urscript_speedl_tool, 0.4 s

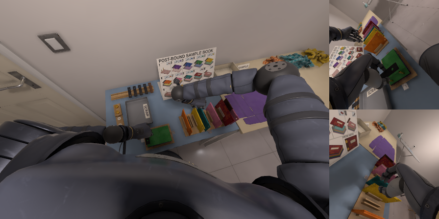R 197 590 326, 18 98 -4, 95 -17 26, 16, tips 15 31 124, 23 62 125, 6 62 125, -10 40 66, -21 39 59. L -104 626 152, -3 99 16, -97 1 -24, 10, tips 15 -29 124, 15 -64 126, 7 -44 67, -10 -41 60, -21 -40 54. Base. Head 13 63. Camera 736, 0 89 45, 100 0 0

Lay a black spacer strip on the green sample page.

speedl(in_tool([0.002, -0.003, 0.018, 0.02, -0.01, -0.01]), a=5) # right
rq_move(210) # right
set_thumb([0.000, 0.000, 0.000]) # right
set_index([0.000, 0.000, 0.000]) # right
set_middle([0.000, 0.000, 0.000]) # right
set_ring([0.000, 0.000, 0.000]) # right
set_little([0.000, 0.000, 0.000]) # right
speedl(in_tool([0.000, 0.004, 0.018, 0.09, -0.02, -0.02]), a=5) # left
rq_move(255) # left
set_thumb([0.000, 0.000, 0.000]) # left
set_index([0.000, 0.000, 0.000]) # left
set_middle([0.000, 0.000, 0.000]) # left
set_ring([0.000, 0.000, 0.000]) # left
set_little([0.000, 0.000, 0.000]) # left
set_base([0.000, 0.000, 0.000])
set_head([0.00, 0.00])
